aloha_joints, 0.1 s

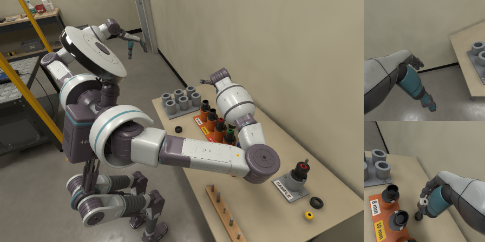R joints 102 54 -65 120 60 -76 43, 705 -155 194, 0 0 -100, 94 34 0, 23, tips 22 34 153, 34 78 154, 9 78 155. L joints 95 96 -46 110 89 -70 16, 603 587 330, 0 0 -100, -100 0 0, 119, tips 22 14 152, 30 -130 154, 6 -130 154. Torso joints 386. Camera -47 -740 916, 44 59 -68, 74 -66 -10
[1.654, 1.678, -0.810, 1.916, 1.547, -1.222, 0.285, 1.00, 0.022, 0.014, 0.152, 0.030, -0.130, 0.154, 0.006, -0.130, 0.154, 1.786, 0.948, -1.132, 2.100, 1.053, -1.331, 0.757, 0.20, 0.022, 0.034, 0.153, 0.034, 0.078, 0.154, 0.009, 0.078, 0.155, 0.386]

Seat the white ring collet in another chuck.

[1.654, 1.679, -0.811, 1.916, 1.548, -1.220, 0.284, 1.00, 0.022, 0.014, 0.152, 0.030, -0.130, 0.154, 0.006, -0.130, 0.154, 1.815, 0.856, -1.130, 2.130, 1.031, -1.420, 0.846, 0.07, 0.022, 0.046, 0.150, 0.033, 0.072, 0.153, 0.008, 0.072, 0.153, 0.386]
